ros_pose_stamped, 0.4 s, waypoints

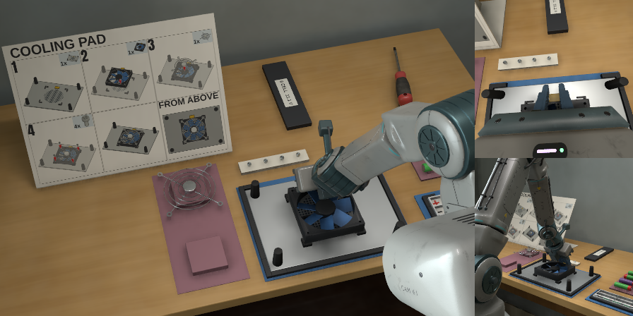R 556 269 32, 56 17 -81, 30 -96 1, 19. Base. Camera -353 355 1181, 64 5 -77, 7 -100 -1
pose: {position: {x: 0.5562, y: 0.2693, z: 0.0316}, orientation: {x: -0.940, y: -0.143, z: -0.307, w: 0.043}}
gripper: {position: 0.0191}
base: {forward: 0.0000, left: 0.0000, turn_left: 0.000}

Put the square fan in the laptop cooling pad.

pose: {position: {x: 0.5564, y: 0.2694, z: 0.0262}, orientation: {x: -0.940, y: -0.144, z: -0.307, w: 0.042}}
gripper: {position: 0.0000}
